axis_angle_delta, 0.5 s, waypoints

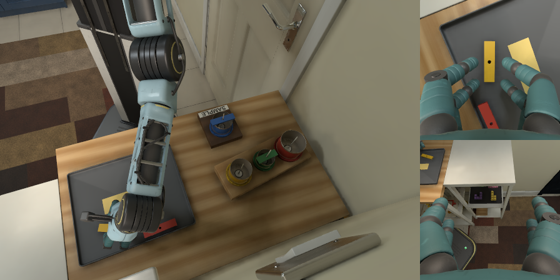R 391 -289 248, 60 48 -65, 59 -81 -5, 112, tips 19 -66 131, 19 66 131, -19 66 131, -19 -66 131. L 512 303 57, 10 -42 -90, -97 -24 0, 31, tips 19 24 131, 19 -24 131, -19 -24 131, -19 24 131. Base. Camera 546 514 734, -45 -7 -89, -27 96 6

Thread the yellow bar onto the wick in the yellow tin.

right position: 0.0 0.0 0.0; rotation: 0.64 0.66 0.39 0.1
left position: 0.1 -0.1 -0.4; rotation: 0.17 -0.97 0.20 0.1; gripper: 3.0; thumb: 0.0 -0.2 0.0; index: 0.0 0.2 0.0; middle: 0.0 0.2 -0.1; ring: 0.0 -0.2 -0.1
base: 0.0 0.0 -0.1
